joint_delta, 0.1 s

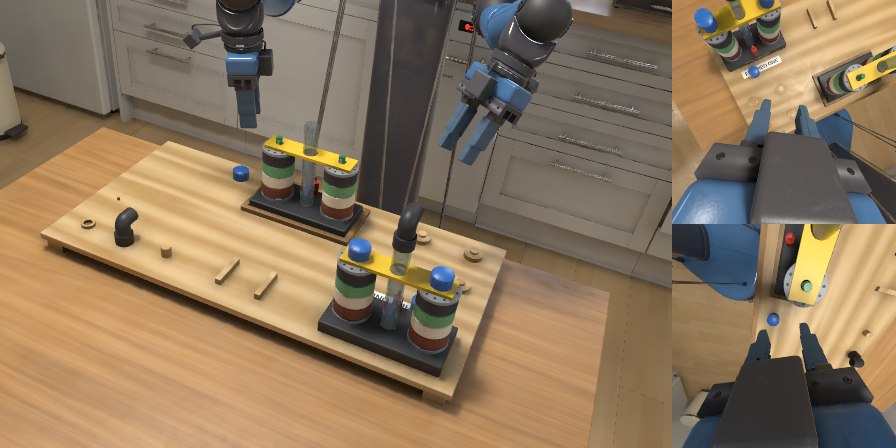R joints -11 -1 111 6 -111 -99, 406 -129 192, -3 9 -100, 92 39 0, 44. L joints 20 -10 126 24 -97 -48, 429 246 252, 41 -28 -87, -57 -82 0, 37. Torso joints 790. Base. Camera 1306 383 741, -75 -27 -60, -40 91 8

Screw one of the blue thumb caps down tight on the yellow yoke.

R515461462472578391500 L500501499500500500500 B500500500
